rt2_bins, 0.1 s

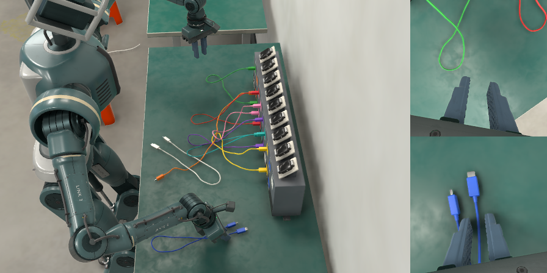R 463 -310 17, 44 16 -88, 34 -94 0, 18. L 411 374 178, 5 -7 -100, -82 -58 0, 24. Base. Camera 408 -1256 1427, 0 69 -72, 100 -3 -2

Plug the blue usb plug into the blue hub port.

0 133 129 128 128 128 126 212 128 128 128 128 128 128 200 128 128 128
